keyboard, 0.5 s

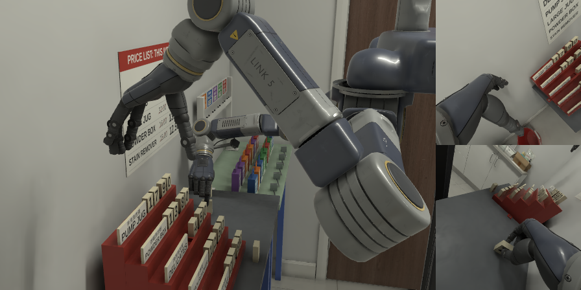R -35 565 1236, 0 99 -14, -5 -14 -99, 3, tips 15 35 124, 16 61 125, 7 44 74, -10 40 65, -21 39 60. L -93 199 628, 0 100 0, 92 0 -39, 96, tips 15 12 123, 21 -106 124, 4 -106 125, -13 -107 122, -28 -104 102. Base. Camera 610, 0 30 96, 100 0 0

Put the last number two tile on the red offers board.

R> d14 r55 s57 i1 e14 l1 x2 thumb 0 2 -1 index 0 -2 0 middle 0 0 -3 ring 0 0 -4 little 0 0 -3
